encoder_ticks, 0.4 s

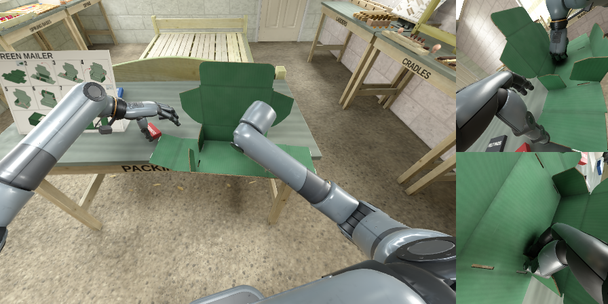R joints 21 34 -27 115 18 -95 -20, 553 -239 802, 10 -61 -78, 67 63 -40, 0, tips 17 34 124, 24 51 124, 6 47 121, -13 49 119. L joints 51 42 -36 83 98 -61 -43, 657 71 873, 8 -30 -95, -26 91 -31, 90, tips 17 6 123, 28 -100 124, 6 -100 125, -17 -100 121. Torso joints 550. Base. Head -15 48. Camera 123 -19 1303, 65 -17 -74, -26 -97 0
2284,2433,1737,3352,2255,972,1821,0,17,34,124,24,51,124,6,47,121,-13,49,119,2632,2529,1640,2988,3163,1350,1558,90,17,6,123,28,-100,124,6,-100,125,-17,-100,121,550,0,0,2048,1878,2595

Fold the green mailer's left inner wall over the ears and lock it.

2287,2432,1725,3327,2258,969,1818,0,21,67,110,23,36,117,6,47,121,-13,49,119,2697,2449,1571,2875,3030,1485,1708,90,17,6,123,29,-100,124,6,-100,125,-17,-100,121,551,0,0,2048,1879,2595
